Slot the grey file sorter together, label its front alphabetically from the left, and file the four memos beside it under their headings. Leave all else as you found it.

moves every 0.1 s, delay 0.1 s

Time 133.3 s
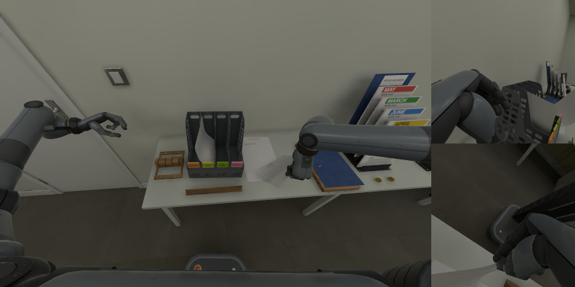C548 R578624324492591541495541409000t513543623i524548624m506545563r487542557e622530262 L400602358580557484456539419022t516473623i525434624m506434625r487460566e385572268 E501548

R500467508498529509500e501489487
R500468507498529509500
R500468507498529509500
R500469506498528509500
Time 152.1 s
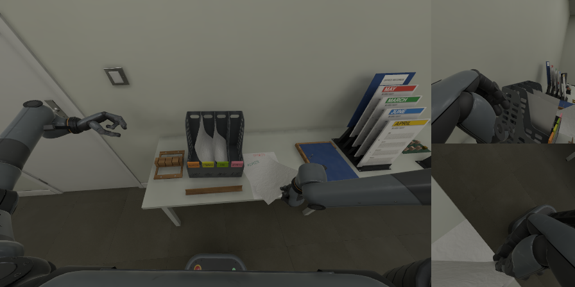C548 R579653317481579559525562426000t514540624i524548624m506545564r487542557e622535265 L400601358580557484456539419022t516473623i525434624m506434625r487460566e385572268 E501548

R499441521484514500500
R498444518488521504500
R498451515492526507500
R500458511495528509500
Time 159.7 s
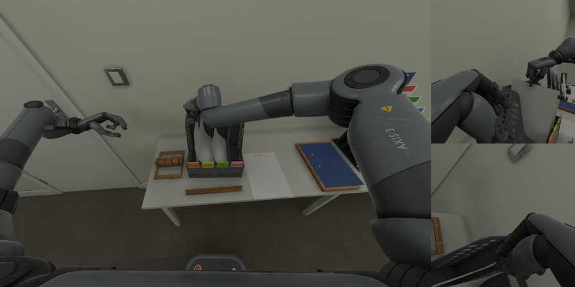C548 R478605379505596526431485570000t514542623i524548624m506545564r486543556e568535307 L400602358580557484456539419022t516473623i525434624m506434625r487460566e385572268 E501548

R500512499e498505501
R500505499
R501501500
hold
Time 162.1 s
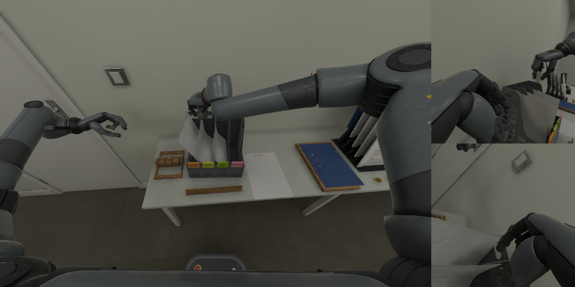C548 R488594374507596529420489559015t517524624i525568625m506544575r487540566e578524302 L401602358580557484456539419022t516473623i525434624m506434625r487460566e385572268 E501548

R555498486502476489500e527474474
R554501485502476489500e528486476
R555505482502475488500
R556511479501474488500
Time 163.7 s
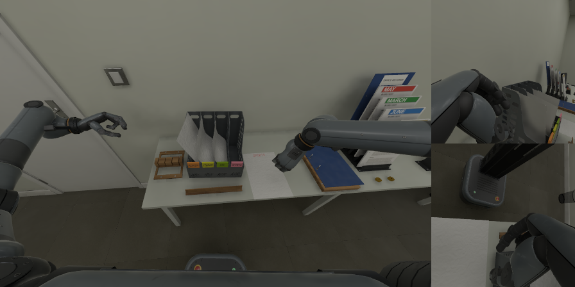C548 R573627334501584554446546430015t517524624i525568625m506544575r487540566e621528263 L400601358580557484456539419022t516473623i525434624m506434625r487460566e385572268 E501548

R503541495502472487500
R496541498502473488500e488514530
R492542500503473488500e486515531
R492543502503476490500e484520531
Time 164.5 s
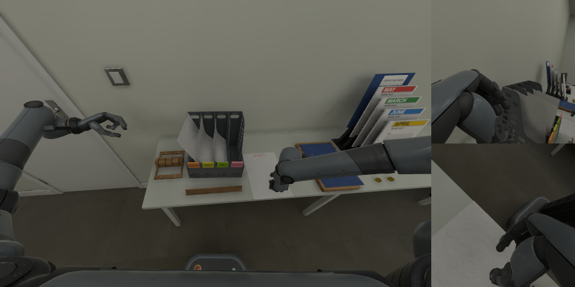C548 R573664332488582555517557420015t517524624i525568625m506544575r487540566e611544284 L400602358580557484456539419022t516473623i525434624m506434625r487460566e385572268 E501548

R500522505
R500511502
hold
hold
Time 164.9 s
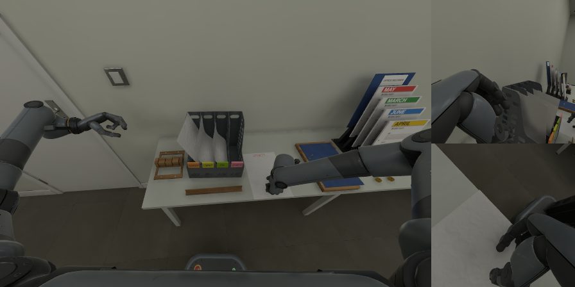C548 R573675334487582556518557420015t517524624i525568625m506544575r487540566e608552287 L400602358580557484456539419022t516473623i525434624m506434625r487460566e385572268 E501548

hold
R501500500
hold
R501500500
R501500500
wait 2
R500505500
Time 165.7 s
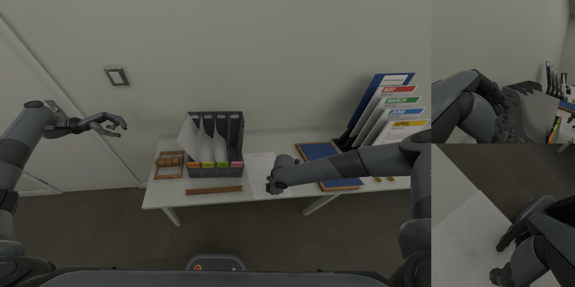C548 R573675335487582556518558420015t517524624i525568625m506544575r487540566e608552287 L400602358580557484456539419022t516473623i525434624m506434625r487460566e385572268 E501548

R500510500
R500510499
R500506498
R501503489
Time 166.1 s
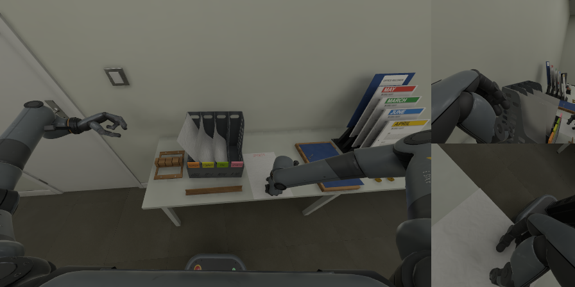C548 R573678335487582556518557420015t517524624i525566625m506544575r487540566e607554288 L400602358580557484456539419022t516473623i525434624m506434625r487460566e385572268 E501548

R502502480i501504501
R503501474e509497491
R502499475i501506501
R501493484i501507501
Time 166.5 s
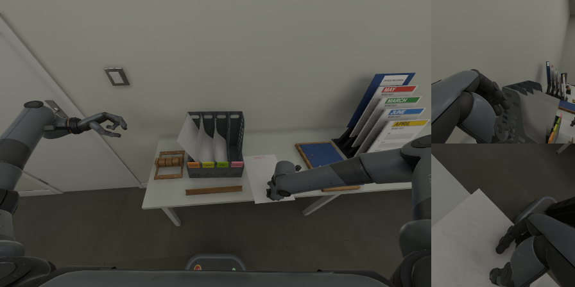C548 R574679328488582556518558420013t517524624i525564624m506544575r487540566e610554285 L400602358580557484456539419022t516473623i525434624m506434625r487460566e385572268 E501548

R501487491501500500500i501507501
R503489479507500502500i500502501
R504495460513500503500i500498500
R504500449516500504500
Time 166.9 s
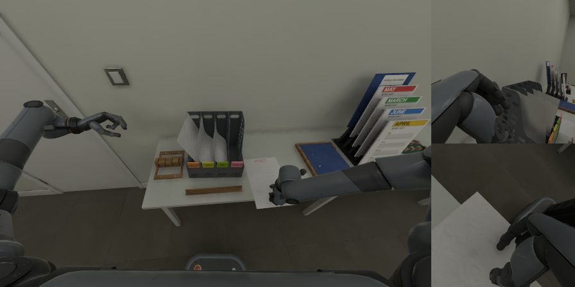C548 R575675320487579560518561423017t517524624i526571625m506544575r487540566e615551279 L401602357580557484456539419022t516473623i525434624m506434625r487460566e385572268 E501548

R504504451518499505500
R504511465518499505500
R503518480517498505500
R502523491517497505500
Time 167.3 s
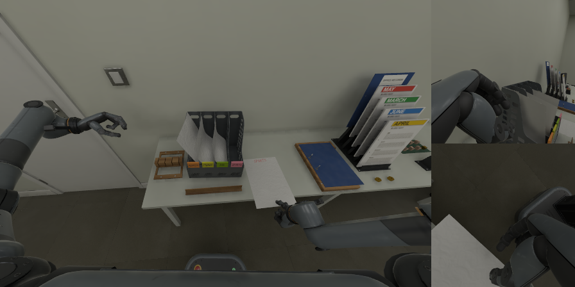C548 R576676304483561577514579440016t517524624i525569625m506544575r487540566e625558259 L400601358580557484456539419022t516473623i525434624m506434625r487460566e384572269 E501548

R502523495516497505500
R502514506513498504500
R500505518509499502500
R498500522504500501500
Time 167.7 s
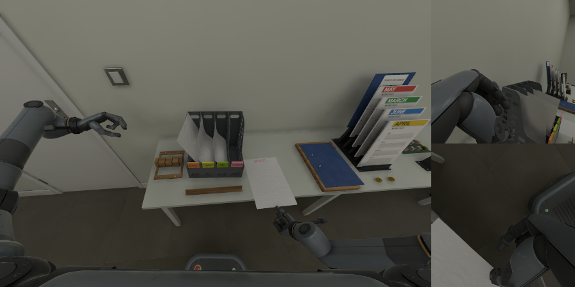C548 R577683302477541588510591460016t517524624i525569625m506544575r487540566e626569250 L400601358580557484456539419022t516473623i525434624m506434625r487460566e385572268 E501548

R498499519
R498498511
R500499503
hold
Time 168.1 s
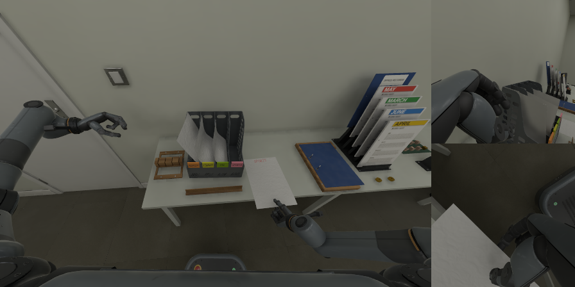C548 R576683310477538590510593463016t517524624i525569625m506544575r487540566e625570251 L401602358580557484456539419022t516473623i525434624m506434625r487460566e385572268 E501548

hold
hold
hold
R499500500
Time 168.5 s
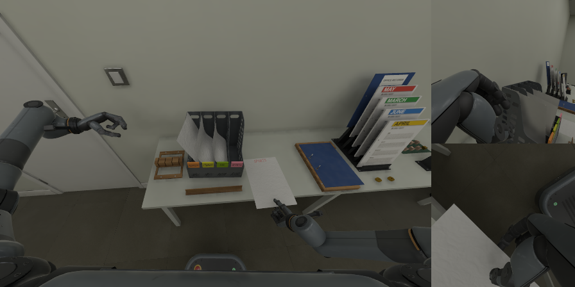C548 R576683310477538590510593463016t517524624i525569625m506544575r487540566e625570252 L400601358580557484456539419022t516473623i525434624m506434625r487460566e384572268 E501548

R499500500
R499500500
hold
hold
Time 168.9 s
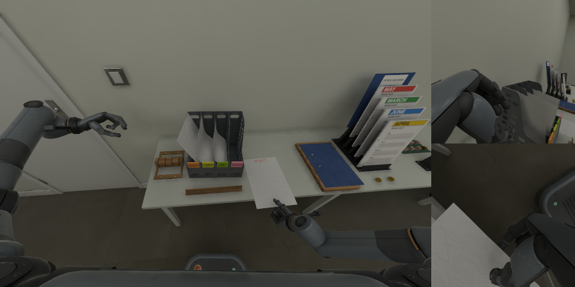C548 R576683310477538590510593463016t517524624i525569625m506544575r487540566e625570252 L400601358580557484456539419022t516473623i525434624m506434625r487460566e385572268 E501548

Rt500505500i500494500
hold
Rt500505500i500494500
Rt500504500i500494500
Rt500504500i500494500
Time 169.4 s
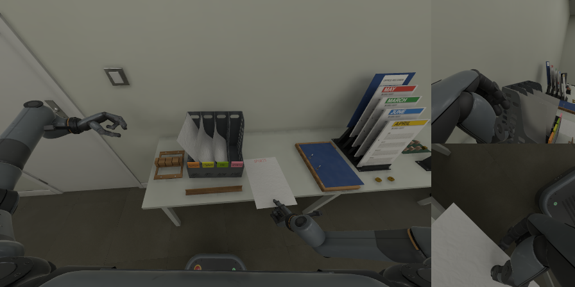C548 R576683310477538590510593463007t517529624i525562625m506544575r487540566e625571252 L400601358580557484456539419022t516473623i525434624m506434625r487460566e385572268 E501548

Rt500504500i500494500
Rt500505500i500494500
Rt499505500i499494500
Rt499505500i499493499
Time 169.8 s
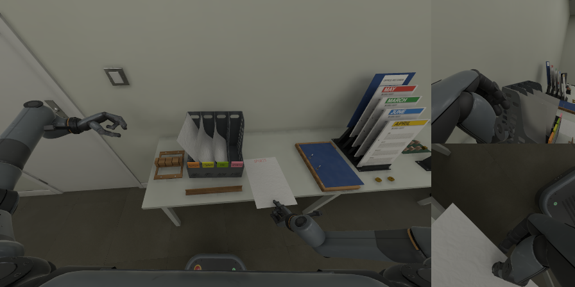C548 R576683310477538590510593463000t517535624i524555626m506544575r487540566e625570252 L400601358580557484456539419022t516473623i525434624m506434625r487460566e385572268 E501548

Rt500505500i500493498
Rt500505500
Rt501506500i500496499
Rt501507500
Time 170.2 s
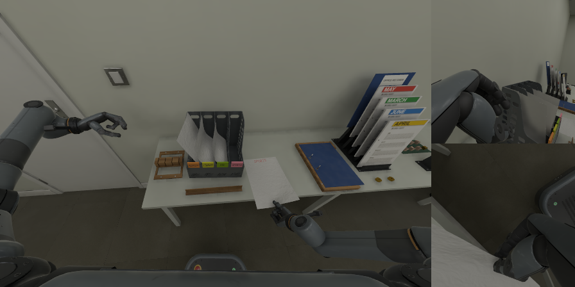C548 R576683310477538590510593463000t516538624i524551625m506544575r487540566e625570252 L400601358580557484456539419022t516473623i525434624m506434625r487460566e385572268 E501548

Rt501507499i500498499
Rt501511497i499492497m500500499r500500499
Rt502516495i499487495m500500497r500500497
Rt503519493i499484493
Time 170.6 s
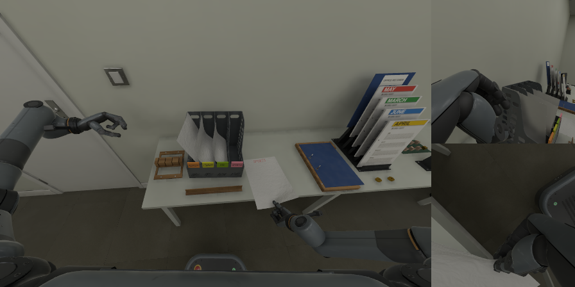C548 R576683310477538590510593463000t516539625i524550625m506544574r487540566e625570252 L400601358580557484456539419022t516473623i525434624m506434625r487460566e385572268 E501548

R500498500499500500500m500500497r500500497
R501491501495499498500t504517494m500500497r500500497
R503483502489499497500m500500497r500500497
R504474504484499495500m500500497r500500497
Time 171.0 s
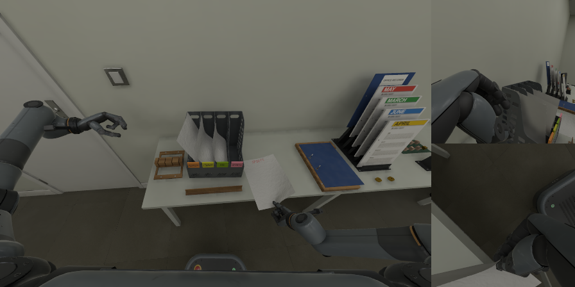C548 R576680310477543587512590459000t513543624i524549624m506544570r487540562e625568253 L400601358580557484456539419022t516473623i525434624m506434625r487460566e384572268 E501548

R504468505480499494500m500500497r500500497
R504462509480499494500m500500497
R503456514481500494500m500500497r500501498
R502452517482500494500m500500497
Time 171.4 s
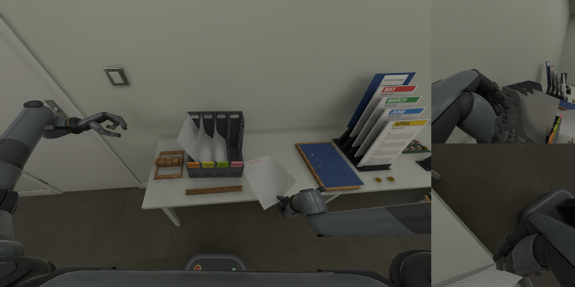C548 R578667312480566572518575436000t513543624i524548624m506544566r487540558e624549262 L400601358580557484456539419022t516473623i525434624m506434625r487460566e385572268 E501548

R501450519483500494500r500501499e493466507
R499448520483501495500m500501498r500501499e494477504
R499445520483506497500r500501499e494479504
R499442521484511500500r500501499e492479506
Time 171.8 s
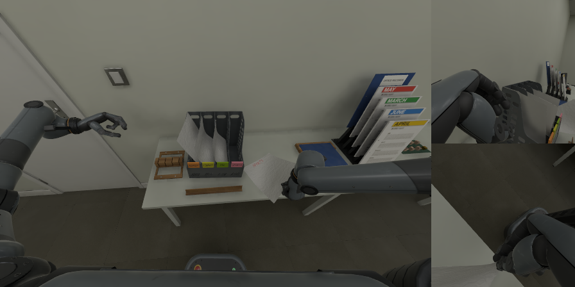C548 R578646319485583553522555420000t513543624i524548624m506545563r487542557e621535265 L400602358580557484456539419022t516473623i525434624m506434625r487460566e385572268 E501548

R499444518487518504500
R498449515490524507500
R499456512494527508500
R500462510496528509500
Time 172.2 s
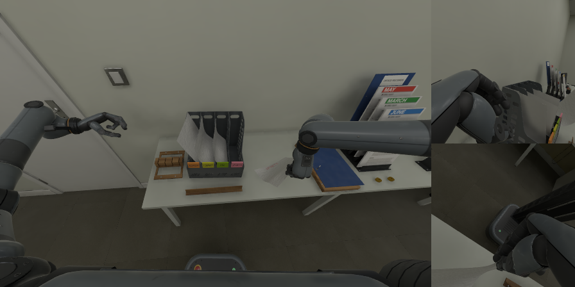C548 R578624325491591541494541409000t513543624i524548624m506545563r486543556e620527264 L400602358580557484456539419022t516473623i525434624m506434625r487460566e385572268 E501548

R501466508497528509500
R501467507498527509500
R500468507499528509500
R500468506499528509500
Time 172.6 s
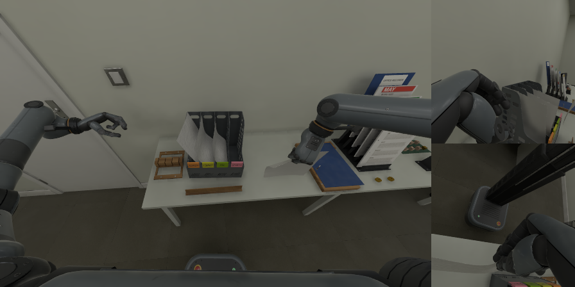C548 R578609329496591540453534419000t513543624i524548624m506545563r486543556e621524258 L400602358580557484456539419022t516473623i525434624m506434625r487460566e385572268 E501548

R500468506498528509500
R499467507498527509500
R498466508499527509500
R497466508499527509500
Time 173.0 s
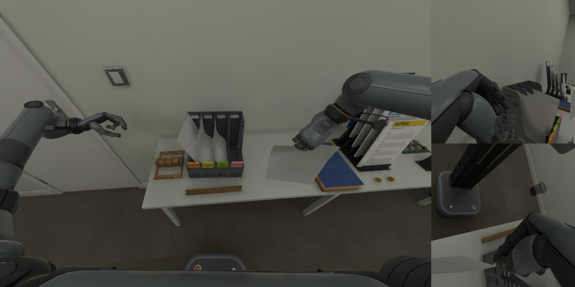C548 R577595331501592538420524445000t513543624i524548624m506545563r486543556e623524251 L400602358580557484456539419022t516473623i525434624m506434625r487460566e385572268 E501548

R497465507499528509500
R496464507500528509500
R495463508500528509500
R494462509500527509500
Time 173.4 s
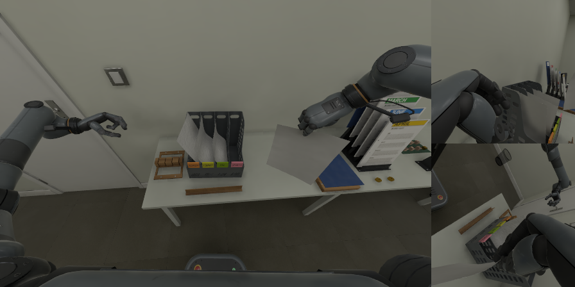C548 R576579335504593537402512482000t513543624i524548624m506545563r486543556e624523243 L400602358580557484456539419022t516473623i525434624m506434625r487460566e385572268 E501548

R493461510501527509500
R492460510501528508500
R492459510500528508500
R491459510500528509500
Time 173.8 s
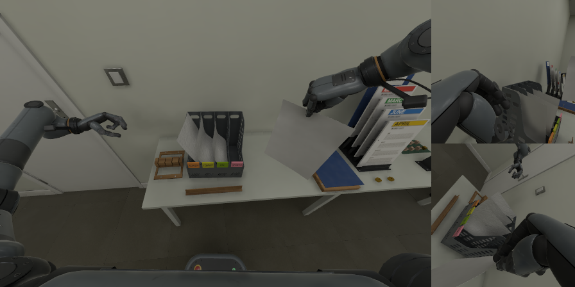C548 R573562339508594534403500523000t513543624i524548624m506545563r486543556e624523238 L400602358580557484456539419022t516473623i525434624m506434625r487460566e385572268 E501548

R489459511501528509500
R487459512501528509500
R478459516501527508500
R468462519501525507500e491483527
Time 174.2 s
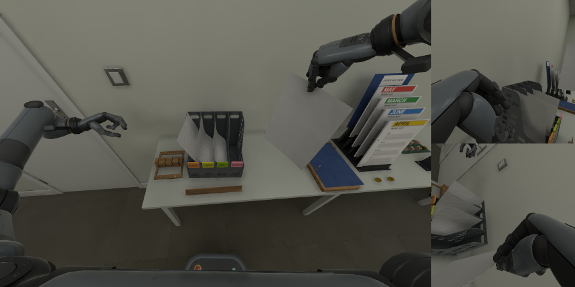C548 R568545344510595531421488560000t513543624i524548624m506545563r486543556e624522239 L400602358580557484456539419022t516473623i525434624m506434625r487460566e385572268 E501548

R456471523501518506500
R448481524500510504500
R445491525500505502500
R446495524
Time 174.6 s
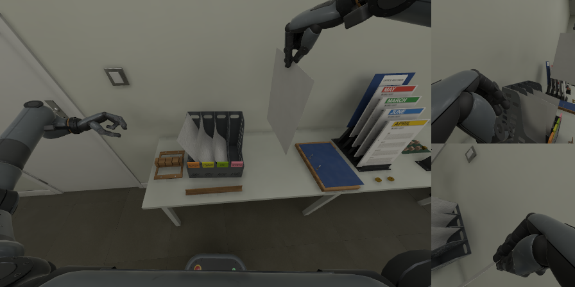C548 R549533353510595528437484576000t513543624i524548624m506545563r486543556e618514253 L400602358580557484456539419022t516473623i525434624m506434625r487460566e385572268 E501548

R453497520e475484534
R463498515e478487525
R476498509
R486499505
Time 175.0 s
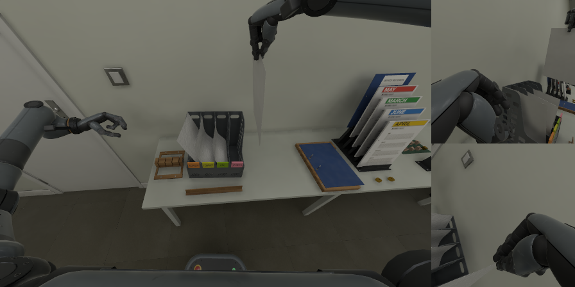C548 R531532361510595528438484577000t513543624i524548624m506545563r486543556e608506269 L400602358580557484456539419022t516473623i525434624m506434625r487460566e385572268 E501548

hold
R500500501
hold
hold
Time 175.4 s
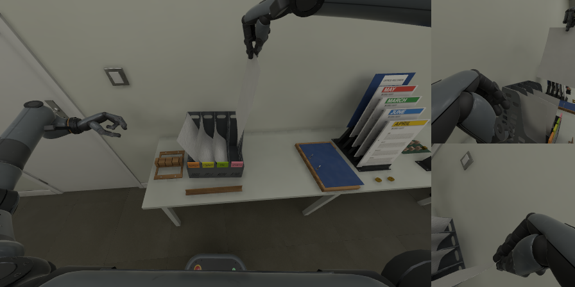C548 R528532362510595529438483577000t513543624i524548624m506545563r486543556e605506271 L400602358580557484456539419022t516473623i525434624m506434625r487460566e385572268 E501548

hold
hold
hold
hold
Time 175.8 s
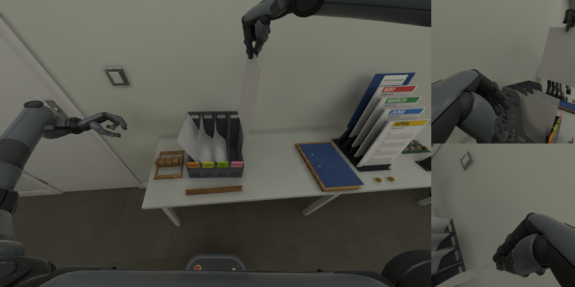C548 R528532362510595529438483577000t513543624i524548624m506545563r486543556e605506271 L400602358580557484456539419022t516473623i525434624m506434625r487460566e385572268 E501548

hold
hold
R497503502499500500500
R494508506498501500500
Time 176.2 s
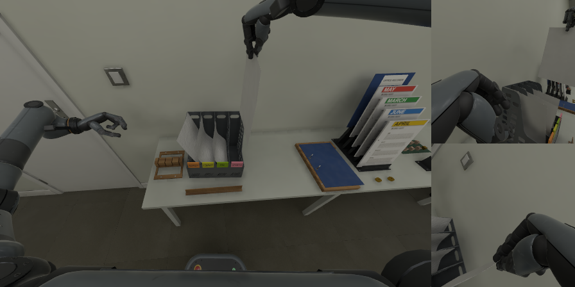C548 R528532362510595529438483577000t513543624i524548624m506545563r486543556e605506271 L400602358580557484456539419022t516473623i525434624m506434625r487460566e385572268 E501548

R491518514497502500500
R489528521496503500500
R492535524
R497537525e491508516
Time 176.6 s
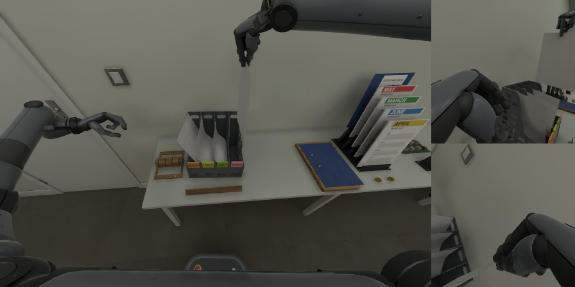C548 R524541369511597524441487580000t513543624i524548624m506545563r486543556e601506277 L400602358580557484456539419022t516473623i525434624m506434625r487460566e385572268 E501548

R500537525
R501537523
R501541518
R500544513
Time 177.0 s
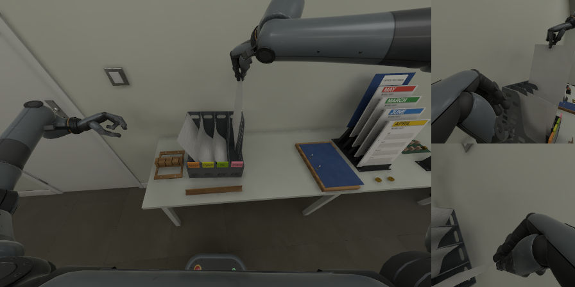C548 R524557379511597523441488580000t513543624i524548624m506545563r486543556e597511285 L400601358580557484456539419022t516473623i525434624m506434625r487460566e385572268 E501548

R501546506e500515509
R501547501e501514507
R502548499500499500500
R504549498
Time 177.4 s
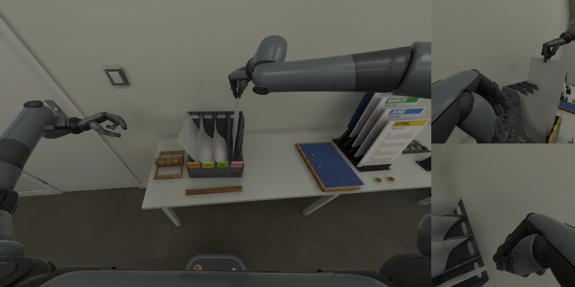C548 R524577382511597523441488580000t513543624i524548624m506545563r486543556e597518289 L400602358580557484456539419022t516473623i525434624m506434625r487460566e385572268 E501548

R507549498
R510549498
R509545498e504521504
R507538498e503518503
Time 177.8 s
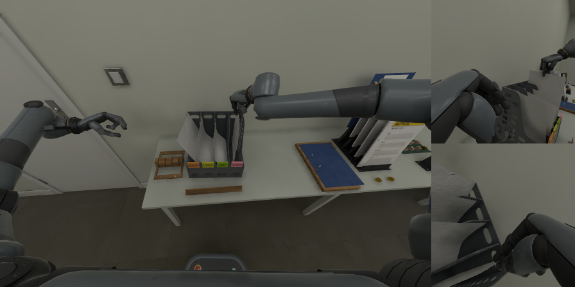C548 R527598381511597523441488580000t513543624i524548624m506545563r486543556e599528291 L400602358580557484456539419022t516473623i525434624m506434625r487460566e385572268 E501548

R504531498
R503526499
R508516500
R513507500
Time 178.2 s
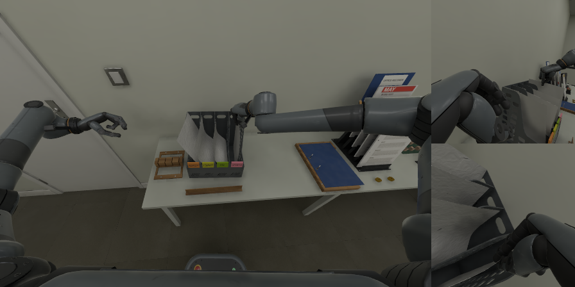C548 R529611381511597523441488579000t513543624i524548624m506545563r486543556e600536293 L400602358580557484456539419022t516473623i525434624m506434625r487460566e385572268 E501548

R513502500
R510502499
hold
R501500500
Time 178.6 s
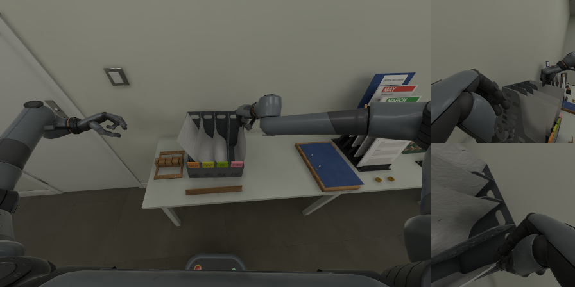C548 R534613381511597524441487580000t513543624i524548624m506545563r486543556e602537291 L400601358580557484456539419022t516473623i525434624m506434625r487460566e385572268 E501548

hold
hold
hold
hold
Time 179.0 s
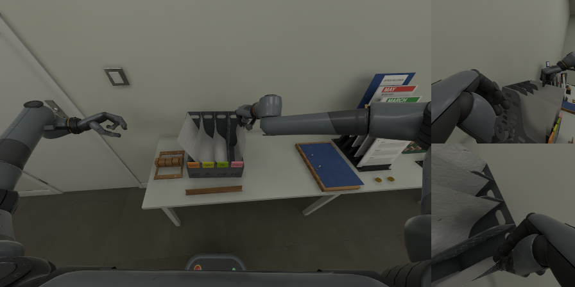C548 R534613381511597524441488579000t513543624i524548624m506545563r486543556e603537291 L400602358580557484456539419022t516473623i525434624m506434625r487460566e385572268 E501548

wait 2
Rt506518493i499484492m500500501
Rt507527488i498475486r500500501e503509499
Rt508533483i497470481e508520496
R501500500e509527495
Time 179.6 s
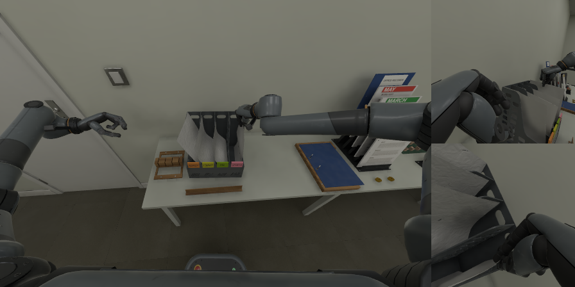C548 R534613381511597524441487579000t512544623i523547624m506545564r486543556e603539291 L400602358580557484456539419022t516473623i525434624m506434625r487460566e385572268 E501548

Rt510528486e506528496
Rt509522489i499486490r500500499e505529495
Rm500498500e503531496
R500500500500501500500e502534494
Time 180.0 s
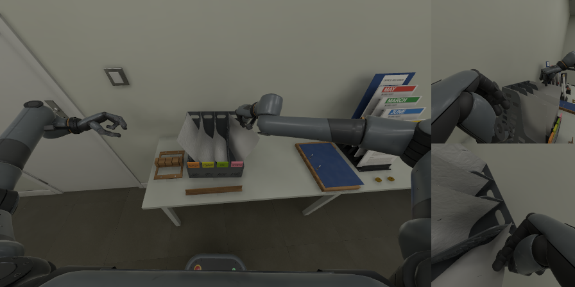C548 R534612381511597523440488579000t510553619i522533617m506547563r486543557e606550289 L400602358580557484456539419022t516473623i525434624m506434625r487460566e385572268 E501548

Re500534494
R501500500i499485489e498533494
Re496535493
R501500500e493535493
